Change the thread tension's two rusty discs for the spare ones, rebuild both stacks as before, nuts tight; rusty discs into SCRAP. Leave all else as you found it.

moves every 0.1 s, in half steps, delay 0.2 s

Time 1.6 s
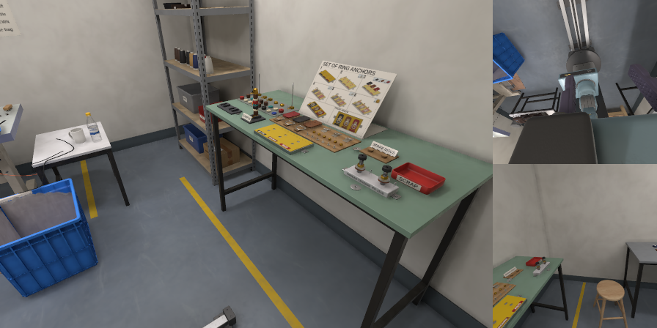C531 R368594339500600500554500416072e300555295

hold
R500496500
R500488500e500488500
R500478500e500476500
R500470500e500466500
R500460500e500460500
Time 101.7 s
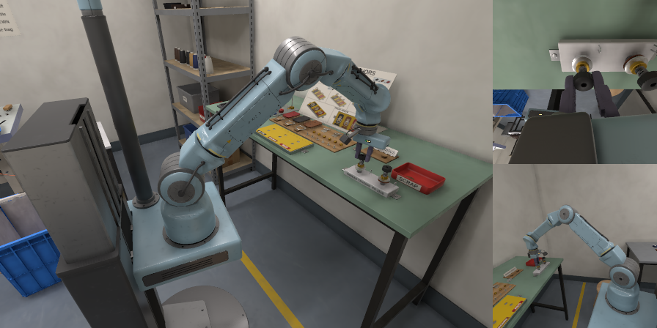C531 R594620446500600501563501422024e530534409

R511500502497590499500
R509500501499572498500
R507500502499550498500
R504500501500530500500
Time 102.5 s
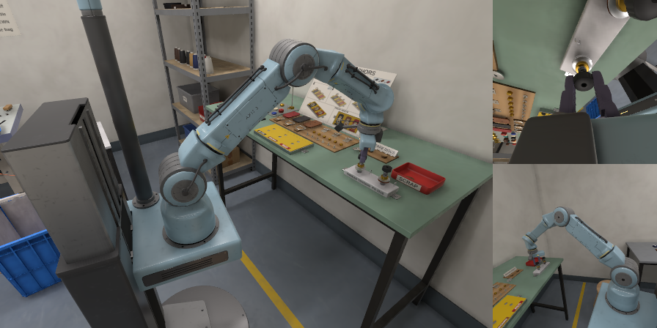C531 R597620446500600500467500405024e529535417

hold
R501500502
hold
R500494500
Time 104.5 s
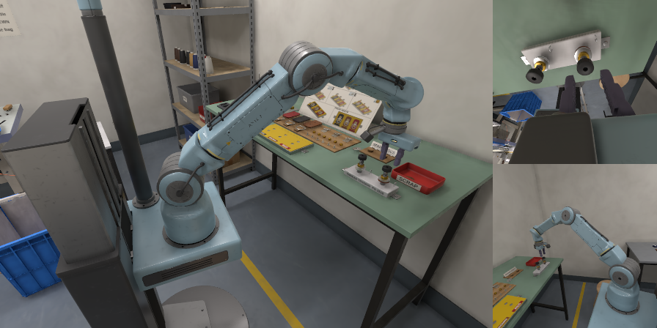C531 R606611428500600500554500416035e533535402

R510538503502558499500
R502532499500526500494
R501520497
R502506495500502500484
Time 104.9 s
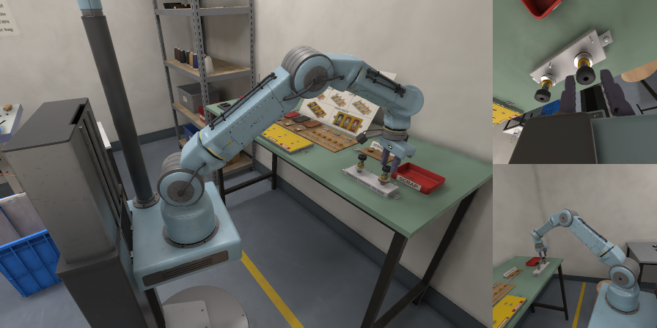C531 R608616428500600501521500402035e535538405

hold
R499500498
hold
hold
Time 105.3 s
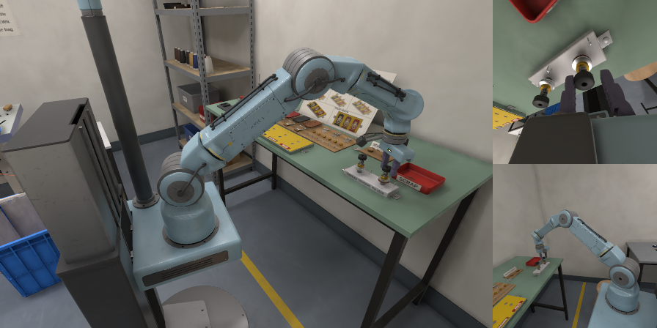C531 R608619428500600500517500401034e535539405

hold
hold
hold
R500500500500500500490
hold
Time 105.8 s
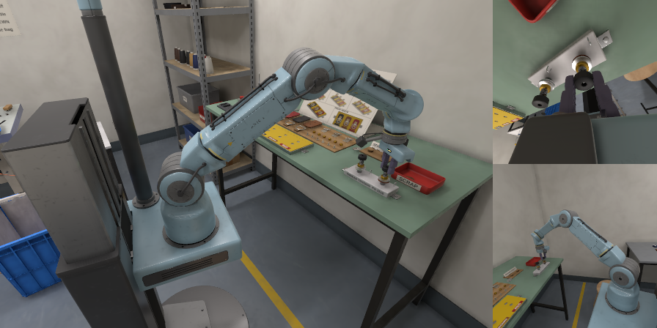C531 R608619428500600500517500402024e535539405

hold
hold
hold
R496500499500456500500e502498482
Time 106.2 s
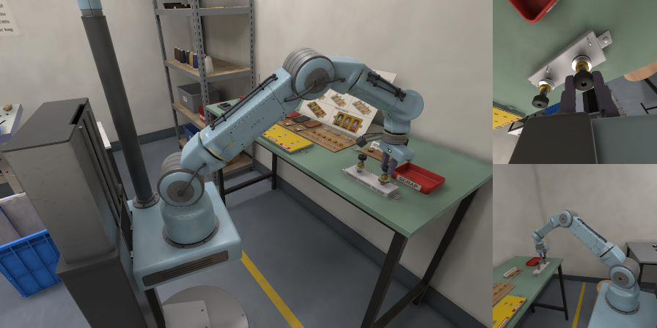C531 R608619427500600500517500401024e535539405

R490500497500412500500
R490500495500394500500
R491500492500394500500
R493500492500396500500
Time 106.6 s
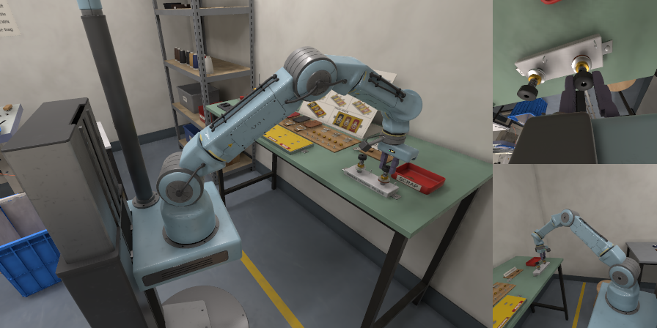C531 R607619427500600500556500417024e536538401

R494500489500396500500
R496500489500396500500
R500500487500396500500
R502500489500396500500
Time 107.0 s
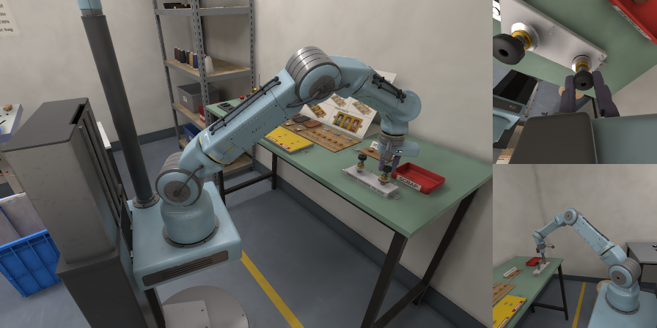C531 R605619425500600500598500482024e536538395

R504500488500396500500
R507500489500398500500e511516471
R509500490500398500500e512518473
R510500492500400500500e512518479
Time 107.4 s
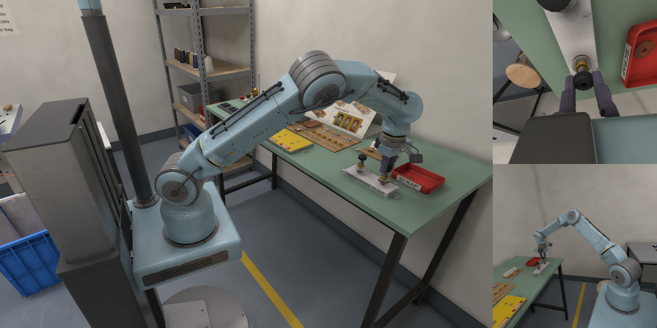C531 R606619423500600500583499556024e537539389

R511500494498404501500e516524473
R509500497498434501500e515524476
R506500498500472500500
hold
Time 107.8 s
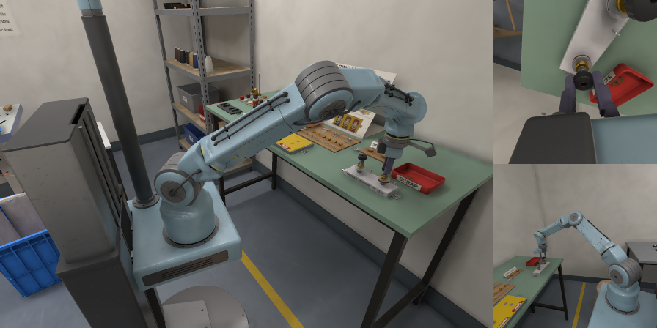C531 R607619422501600500525500597024e539543383

hold
R501502497500502500512
R501502496500510500500
R494500496500544500500e491482518
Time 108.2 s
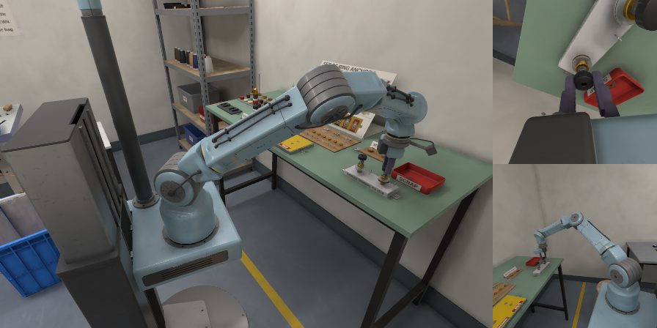C531 R608619422501600500519500598024e540545381

R487498500500580500500
R485498505500596500500
R487502506500600500500
R489500512500600500500
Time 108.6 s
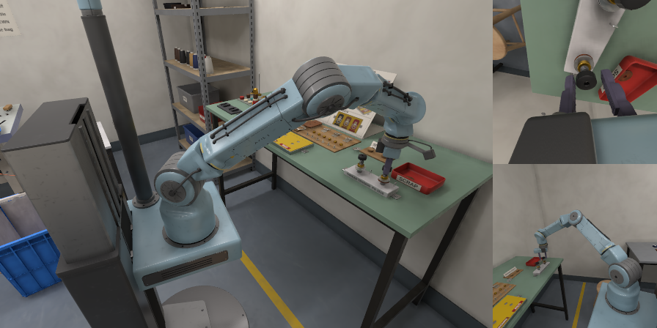C531 R606619421500600500556500583036e538542384

R493498515500602500500
R496500514500604500500
R499500515500604500500
R501500516499604498500
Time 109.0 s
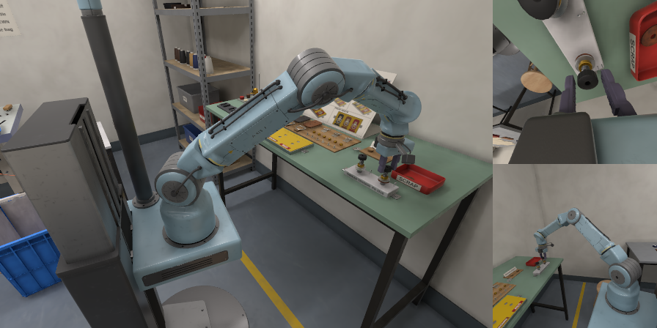C531 R604619424500600500598500521036e536538389

R505500515499604498500
R510500516500608500500
R511500513500610500500
R512500511500612500500
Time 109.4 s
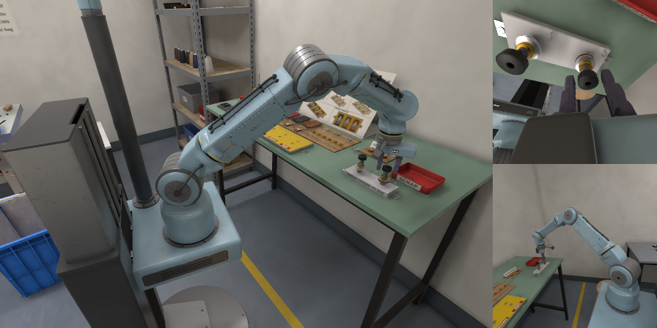C531 R605619427501600500584500446036e535537397

R515498507500614500500
R518500502500614500500
R517500500500614500500e507514525
R518500496500614500500e505514521
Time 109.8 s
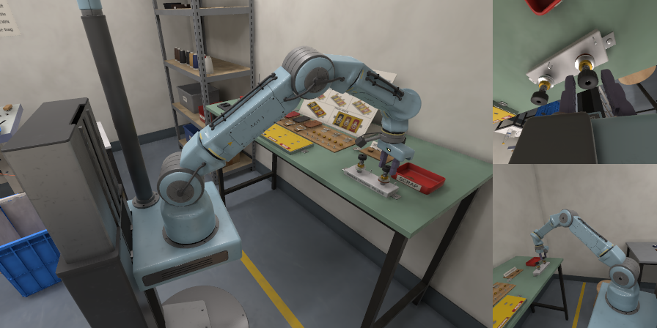C531 R608619429500600500515500401036e535538405

R516500492500618500500e505514526
R514500491500620500500e503510527
R513500487500620500500e501510523
R509500482500620500500
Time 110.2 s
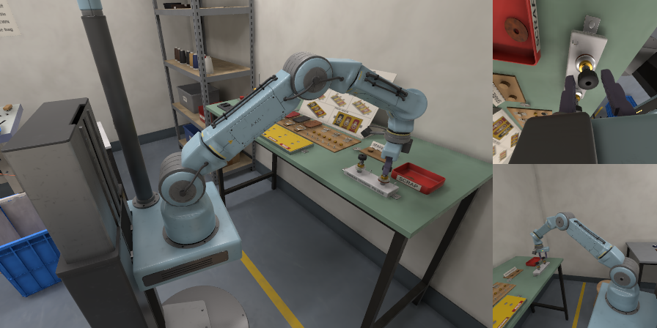C531 R611619428500600500443500418036e536541410

R504502482500620500500
R500500483499620498500
R496500482499618498500
R492498482500620500500
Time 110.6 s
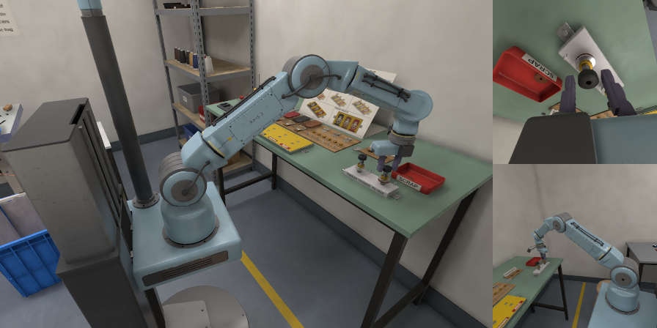C531 R613619425500600500400500494036e536543415

R488498485500618500500
R488500489500620500500
R483500493499622498500
R482500496499622498500
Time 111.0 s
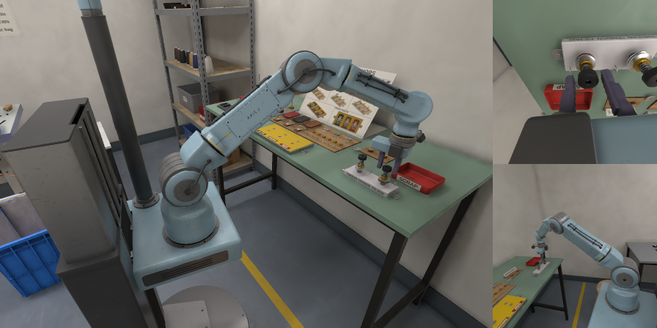C531 R611619421500600500441500580036e534543421

R484500503500604500483
R494500506500558500500
R500500506500504500500e499496498
R507500502500442500500e506490475
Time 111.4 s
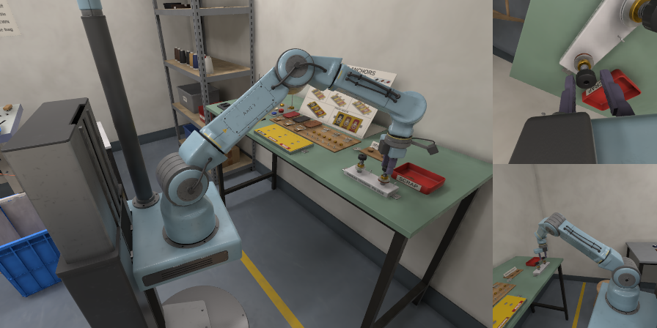C531 R608619421500600500518500598031e531544430

R511500501500398500500
R512500504500380500500
R513500506500378500500
R511502507501380502490
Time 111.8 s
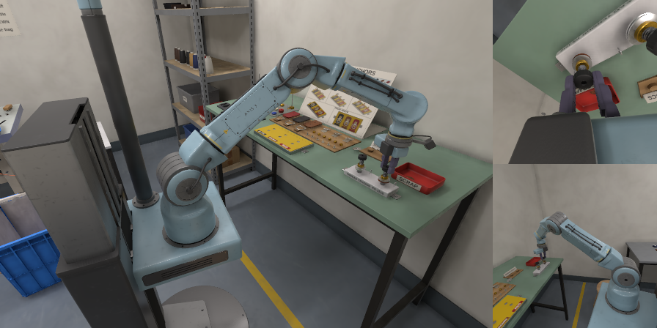C531 R609619422500600500470500595024e532542426

R508502510501378502500
R506502511500378500500
R504502511500380500500
R502502512500384500500
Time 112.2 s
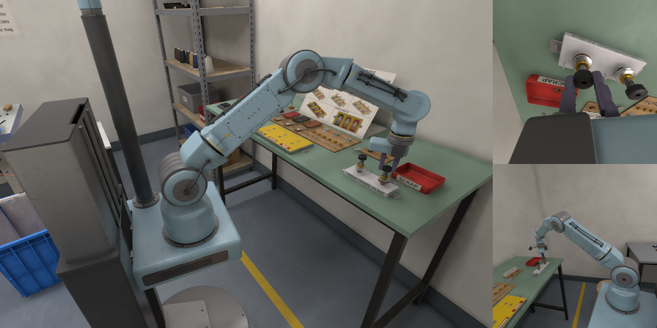C531 R611619424500600500406500535024e534541419

R499502511498384501500
R498502511498384501500
R495502510498384501500
R492502509499384503500
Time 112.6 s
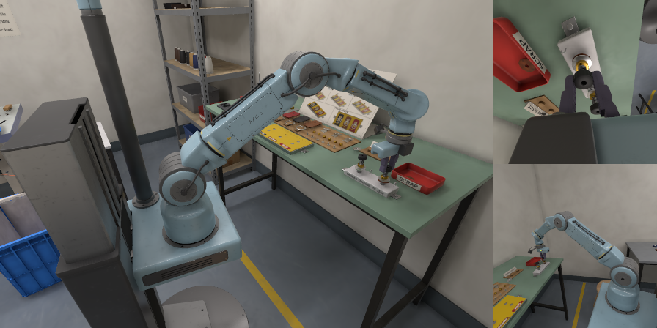C531 R611619426501600500412501452024e535541414

R491502505499384503500
R491502503498384501500e503496465
R490502501500386500500
R489502499500384500500
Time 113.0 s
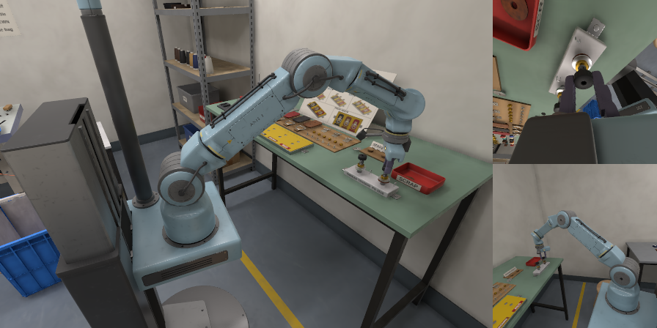C531 R609619427500600500480500402024e535539408

R490502497498384501500
R492502494498388501500
R494502494498390501500
R495502491498388501500
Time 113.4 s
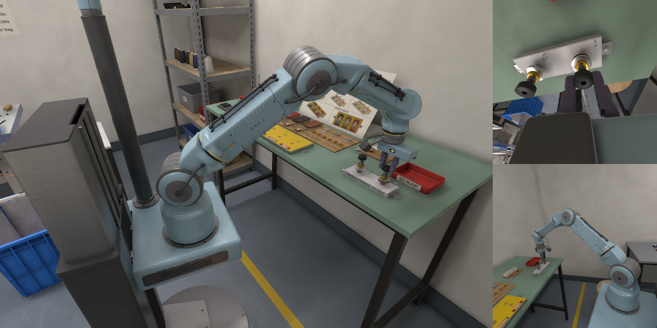C531 R606619427500600500560500420024e535538400

R497502491500390500500
R499502490501390502500
R501502491499394503500
R503502490498398501500
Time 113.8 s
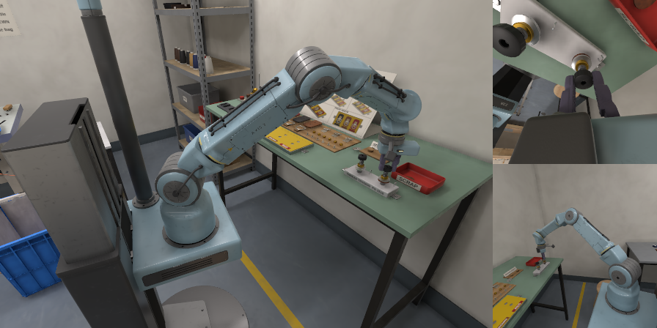C531 R605618425500600500600500491024e536538394

R504504492500398500500
R506504492501398502500
R506504494501398502500e514520472
R509504495499398503500e519534457
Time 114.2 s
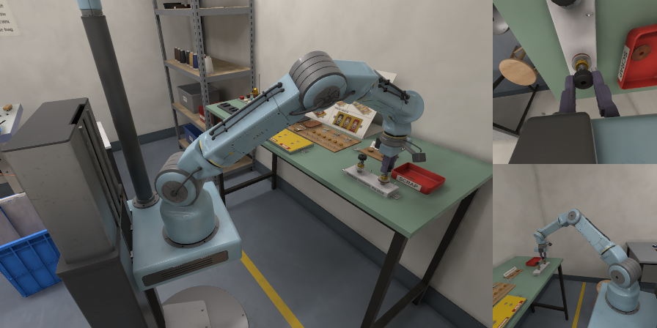C531 R606618423501600500584499554024e537540388

R508504497499410503500e524544452
R504504499501448502500e517532469
hold
hold
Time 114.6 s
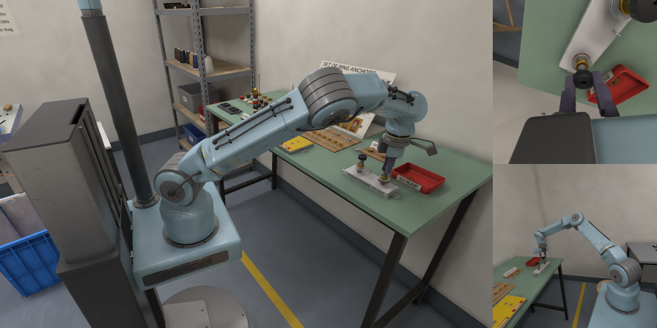C531 R608618421501600500522500597024e540546380

R499504498499500503512
R497504497499508503500
R491502499500542500500e486474522
R487500500500578500500e476454546
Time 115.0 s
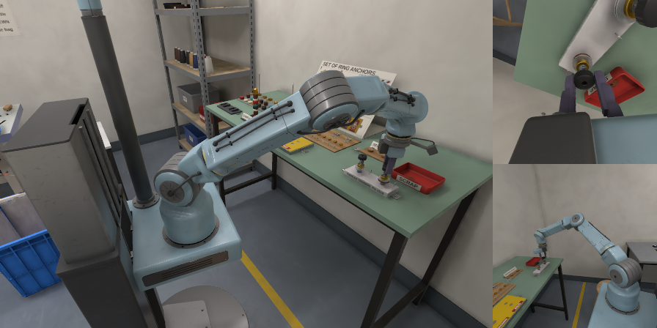C531 R608618421500600500520500598027e541547379

R486498503500596500500e476460546
R489500506500600500500
R491500510499600498500
R493498515499602498500
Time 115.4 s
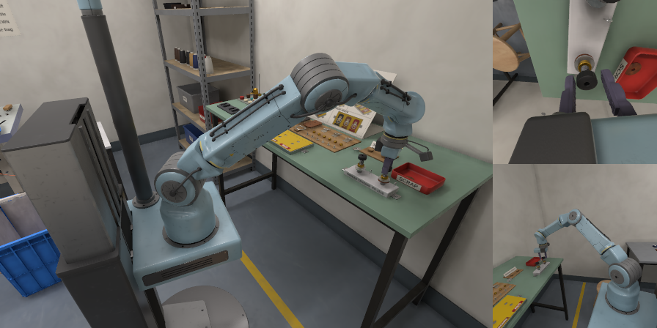C531 R605619421500600500571500571036e537540386

R495500516500604500500
R499500515500604500500
R501500516500608500500
R506500517499610498500
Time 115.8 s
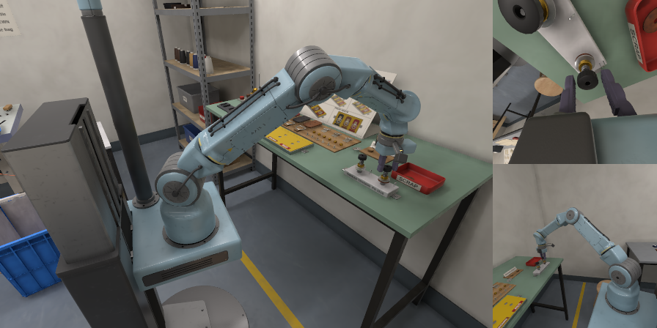C531 R604619424500600500600500502036e535537392

R509500514499608498500
R511500513500610500500
R514500510500612500500
R516500509500614500500
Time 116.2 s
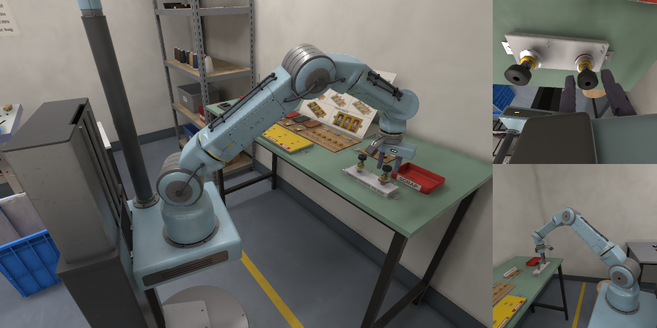C531 R605619428501600500570500429036e534537400

R516500505500614500500
R516500499500614500500e506512523
R518500496500618500500
R516500492500618500500
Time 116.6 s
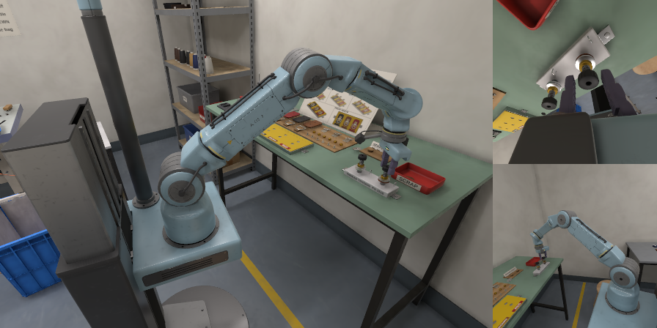C531 R608619429500600500504500400036e535539408

R513502489500620500500
R512500485499618498500
R509500482499620498500
R505500484500620500500
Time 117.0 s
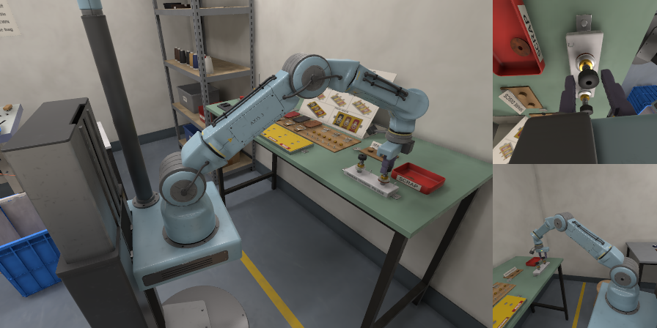C531 R612619427500600500418500443036e536542413

R500500481500620500500
R496500482500618500500
R492498484501620497500
R488500485499618498500
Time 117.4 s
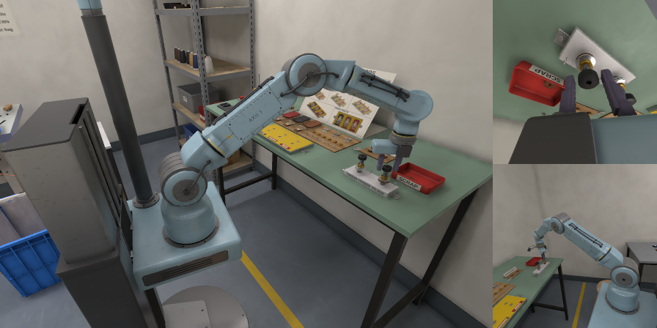C531 R613619424500600500402500518036e535543419

R485498488500618500500
R483500493500622500500
R482500498500620500500e483502536
R484500503499604498483e485502530
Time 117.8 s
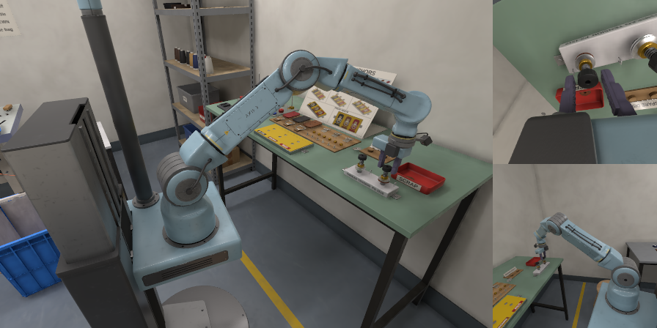C531 R610619420500600500462500593036e533543425

R494500506499556498500e492502520
R500500506500496500500
R508502504500436500500
R511502501500396500500
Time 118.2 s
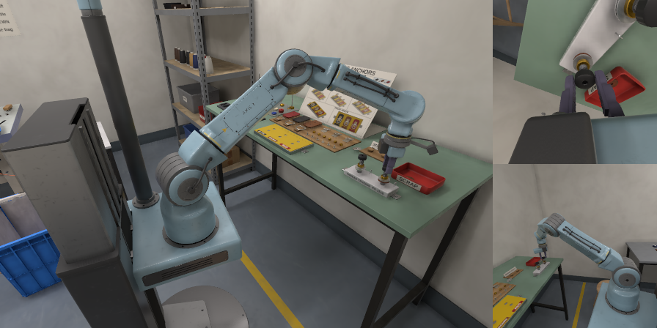C531 R608619421500600500519500598025e530544432

R512502504501382502500
R513502506501380502500
R511502509501378502490
R508502510500378500500
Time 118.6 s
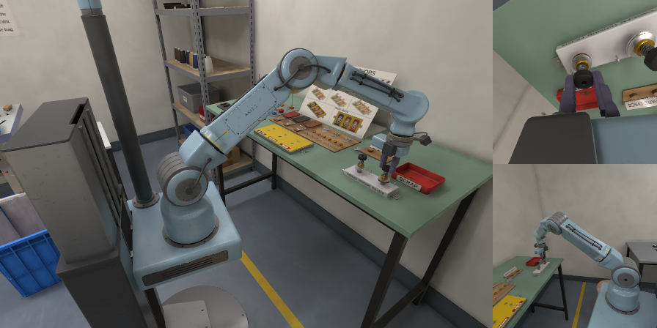C531 R610619422500600500448500585024e532542426

R506502511500380500500
R504502511498380501500
R502502512498380501500
R498502513500380500500
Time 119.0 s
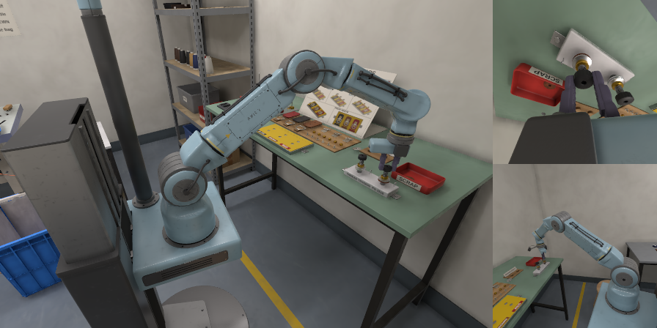C531 R611618424500600500401500512024e534541419

R496502512500384500500
R495502510498386501500
R492502507498384501500
R491502505499384503500
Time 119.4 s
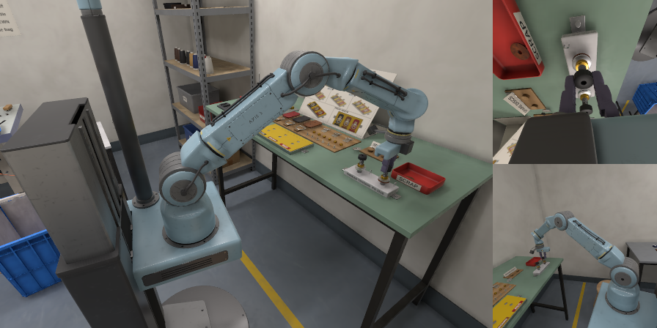C531 R610618427501600500428501431024e535540413

R491502503499386503500
R490502501500384500500
R489504499500386500500
R490504497500384500500
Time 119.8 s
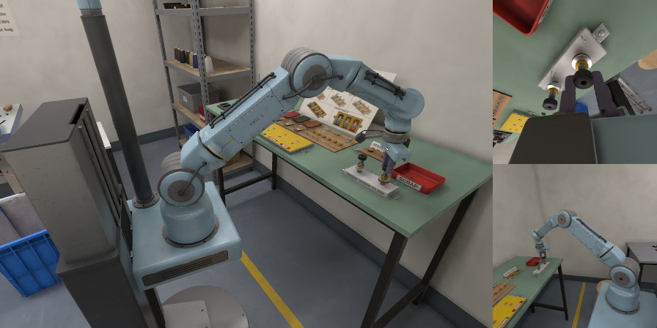C531 R608618428500600500495500400024e535539407

R492504494500386500500e503500461
R493504492500388500500e505502460
R495504491498390501500
R497504491498390501500
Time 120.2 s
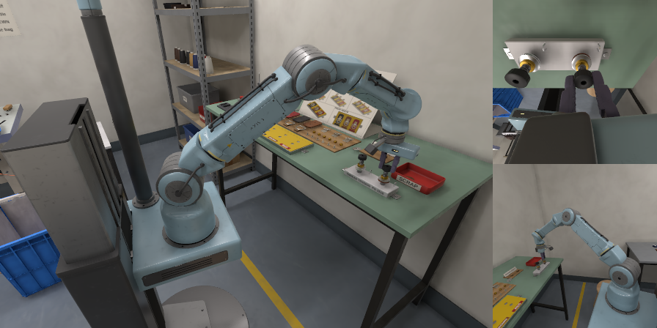C531 R606618427500600500571500430024e535537400

R499504490500392500500
R501504491500396500500
R503504490498396501500
R506504492499394503500
